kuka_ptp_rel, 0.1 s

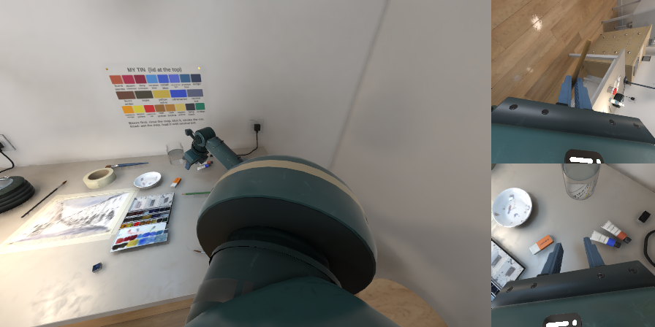R joints 8 48 28 88 42 -81 172, 461 -623 70, 56 -20 -81, -26 -96 6, 40. L joints -10 43 34 137 53 -89 79, 395 395 147, 71 -2 -70, 64 -39 66, 8. Torso joints 287. Base. Head -74 33. Camera 53 -86 485, 23 -81 -55, -96 -27 0

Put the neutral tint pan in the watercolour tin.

R: PTP_REL {A1 2.44, A2 -1.21, A3 1.75, A4 -2.81, A5 -3.90, A6 -0.07, A7 -0.05}
L: PTP_REL {A1 -0.10, A2 -0.10, A3 -0.05, A4 -0.01, A5 -0.11, A6 0.11, A7 -0.07}
L: GRIP(0.0)
